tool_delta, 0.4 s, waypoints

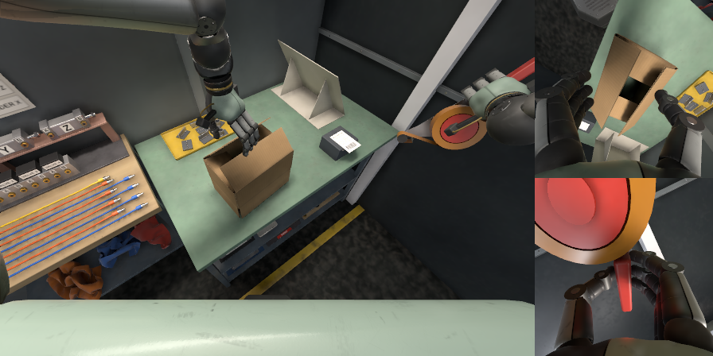R 523 298 446, 53 32 78, -67 -40 62, 16, tips 0 -18 144, 23 16 147, 0 15 146, -23 15 146. L -95 416 415, 5 100 -6, -88 8 47, 92, tips 0 56 145, 23 -54 147, 0 -54 147, -23 -54 147. Base. Head 0 55. Camera 749, 0 82 57, 100 0 0

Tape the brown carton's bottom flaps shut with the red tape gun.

R471514476475509505485t500533481i500480492m500481492r500483494 L501500500500500500501t500500500i500500500m500500500r500499500 B500500500
